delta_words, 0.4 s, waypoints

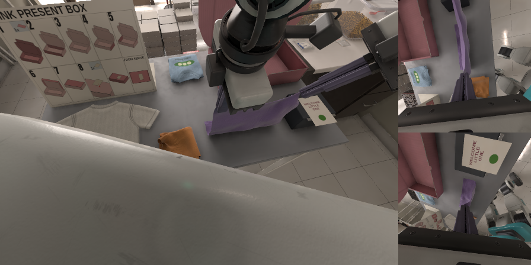R 280 279 267, -58 81 9, 20 25 -95, 2. L 55 277 219, -1 97 25, 20 24 -95, 2. Base. Head 15 62. Camera 1264, 0 88 47, 100 0 0

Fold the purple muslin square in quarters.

R right 5 down 35 near 30 tipnear 5 tipright 1 close 2 L right 6 down 36 near 30 tipnear 5 tipright 1 close 1 B500500500
